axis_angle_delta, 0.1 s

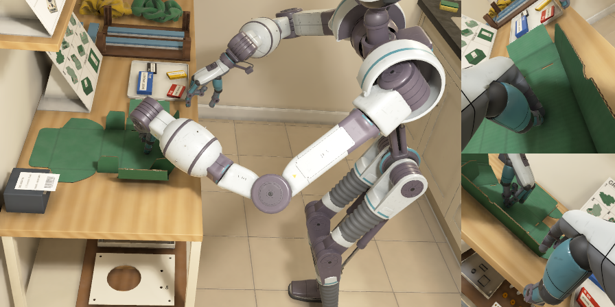R 584 -189 92, 11 3 -99, 96 25 11, 43, tips 22 17 153, 22 107 155, 9 55 93. L 766 5 23, 0 -1 -100, -16 99 -1, 0, tips 17 -52 152, 25 -63 155, 9 -54 86. Base. Camera 721 1583 1246, -12 -78 -61, -99 7 11

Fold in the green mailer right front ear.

right position: 0.2 -0.3 -3.1; rotation: 0.37 -0.92 -0.11 1.6; gripper: 3.1; thumb: 0.0 0.8 0.0; index: 0.0 -1.1 0.0; middle: 0.0 0.0 -0.1
left position: 0.0 0.4 -1.9; rotation: 0.86 0.50 0.09 0.9; gripper: 0.0; thumb: 0.8 -2.7 -1.1; index: 0.5 2.6 -1.2; middle: 0.0 -0.1 -0.3
base: 0.0 0.0 0.0
